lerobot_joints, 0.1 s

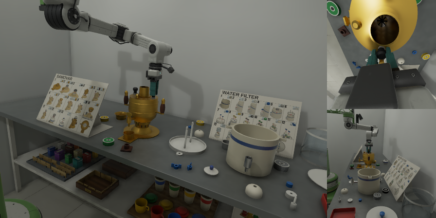R joints -5 87 104 105 -83 -78 158, 616 -312 241, 0 0 -100, 98 20 0, 26. Torso joints 508. Base. Camera -313 -831 469, 86 42 -28, 46 -88 9
{"j1.pos": -5.3, "j2.pos": 86.9, "j3.pos": 103.6, "j4.pos": 105.0, "j5.pos": -83.2, "j6.pos": -77.9, "j7.pos": 157.7, "grip.pos": 28, "t1.pos": 507.5, "forward.pos": 0.0, "left.pos": 0.0, "turn_left.pos": 0.0}

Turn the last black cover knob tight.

{"j1.pos": -5.3, "j2.pos": 87.0, "j3.pos": 103.5, "j4.pos": 105.0, "j5.pos": -83.2, "j6.pos": -77.9, "j7.pos": 157.7, "grip.pos": 44, "t1.pos": 507.6, "forward.pos": 0.0, "left.pos": 0.1, "turn_left.pos": 0.0}
